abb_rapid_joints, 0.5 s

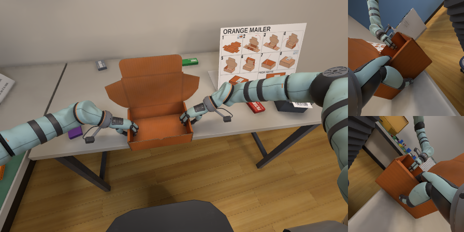R joints 76 52 -104 79 -21 45 59, 471 -130 32, -1 28 -96, -3 96 28, 5, tips 13 31 102, 16 48 104, 4 49 103. L joints 53 49 -67 85 -81 51 101, 463 108 15, 1 -17 -99, -4 99 -17, 4, tips 12 -32 103, 17 -49 104, 3 -49 106. Torso joints 288. Base. Head -8 49. Camera 108 -12 588, 59 -10 -80, -15 -99 1
T_ROB_R: MoveAbsJ [76.0,52.3,-104.4,79.4,-21.0,44.6,58.9], vmax, fine, tool0;
T_ROB_R: g_MoveTo 4.7;
T_ROB_R: Set_thumb [12.9,30.9,102.2];
T_ROB_R: Set_index [16.4,47.6,103.5];
T_ROB_R: Set_middle [3.8,48.8,102.5];
T_ROB_L: MoveAbsJ [53.4,48.6,-67.4,84.5,-81.3,50.5,100.5], vmax, fine, tool0;
T_ROB_L: g_MoveTo 4.2;
T_ROB_L: Set_thumb [12.5,-32.4,103.3];
T_ROB_L: Set_index [16.7,-49.0,104.4];
T_ROB_L: Set_middle [2.8,-49.3,105.5];
Set_torso [287.8];
Set_base [0.0,0.0,0.0];
Set_head [-8.5,48.5];

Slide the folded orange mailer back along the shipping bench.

T_ROB_R: MoveAbsJ [80.2,50.9,-108.9,80.8,-22.8,40.7,64.7], vmax, fine, tool0;
T_ROB_R: g_MoveTo 0.0;
T_ROB_R: Set_thumb [14.9,50.7,93.2];
T_ROB_R: Set_index [16.2,32.0,96.7];
T_ROB_R: Set_middle [3.9,44.7,100.7];
T_ROB_L: MoveAbsJ [53.0,47.7,-68.1,83.3,-82.0,49.9,100.3], vmax, fine, tool0;
T_ROB_L: g_MoveTo 0.0;
T_ROB_L: Set_thumb [14.5,-48.2,96.7];
T_ROB_L: Set_index [17.3,-39.8,100.7];
T_ROB_L: Set_middle [3.4,-41.7,102.2];
